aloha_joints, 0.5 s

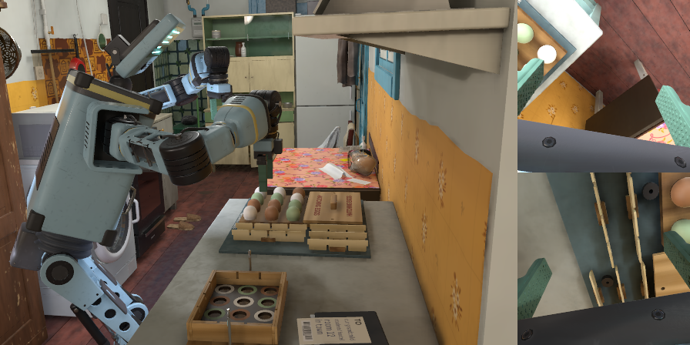R joints 103 82 -62 116 97 -105 69, 393 -429 183, 0 1 -100, 55 84 1, 110. L joints 124 11 -67 93 101 -114 86, 432 13 295, 0 0 -100, 0 100 0, 110. Torso joints 425. Base. Camera -148 -1580 540, 40 88 -25, 91 -42 -3
[2.165, 0.195, -1.172, 1.624, 1.771, -1.985, 1.503, 1.00, 1.801, 1.426, -1.090, 2.031, 1.685, -1.829, 1.196, 1.00, 0.425, 0.000, 0.000, 0.000]

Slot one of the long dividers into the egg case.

[2.164, 0.195, -1.172, 1.624, 1.771, -1.984, 1.503, 1.00, 1.919, 1.418, -1.219, 2.028, 1.676, -1.823, 1.207, 1.00, 0.425, 0.000, 0.000, 0.000]
